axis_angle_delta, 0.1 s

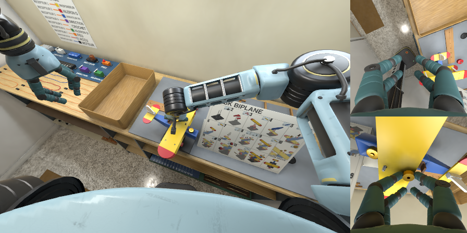R 436 24 211, 39 -1 -92, 4 100 1, 19, tips 19 -18 131, 19 18 131, -19 11 129, -19 -11 129. L 358 357 416, 0 0 -100, 80 -60 0, 26, tips 19 21 131, 19 -21 131, -19 -21 131, -19 21 131. Base. Head 5 57. Camera 122 7 693, 54 4 -84, 8 -100 0

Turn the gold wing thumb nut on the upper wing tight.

right position: 0.0 -0.1 0.0; rotation: -0.01 0.01 -1.00 4.5; gripper: 0.3; thumb: 0.0 1.4 -0.7; index: 0.0 -2.1 -1.1; middle: 0.0 -1.5 -0.8; ring: 0.0 1.5 -0.8
left position: 0.0 0.0 0.0; gripper: 2.6; thumb: 0.0 0.1 0.0; index: 0.0 0.0 0.0; middle: 0.0 0.0 0.0; ring: 0.0 0.0 0.0
base: 0.0 0.0 0.0
